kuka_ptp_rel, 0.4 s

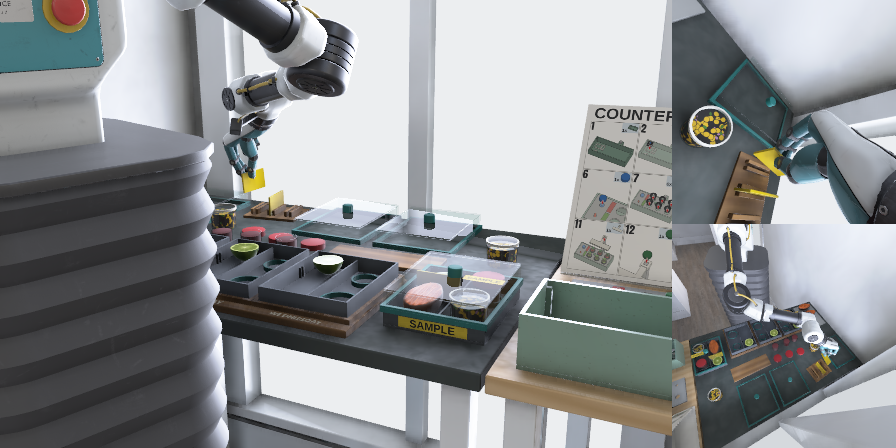R joints -10 62 84 58 -33 -24, 420 -619 100, 13 -32 -94, 97 25 5, 0, tips 15 42 124, 23 54 126, 7 54 125, -10 41 57, -22 41 52. Torso joints 392. Base. Camera -847 279 439, 71 -64 -28, -67 -74 -2

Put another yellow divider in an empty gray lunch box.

PTP_REL {A1 -6.62, A2 -3.96, A3 13.89, A4 -30.65, A5 -10.83, A6 37.46}
